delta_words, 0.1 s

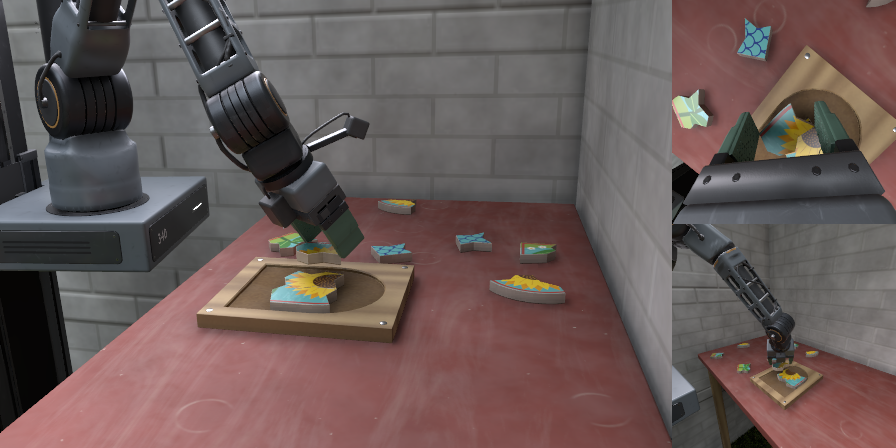R -16 246 776, 44 85 29, 57 -2 -82, 69. Camera 1176, -1 29 96, 100 3 0

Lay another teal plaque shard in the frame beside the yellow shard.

R down 4 away 5 tipaway 1 ccw 4 close 10
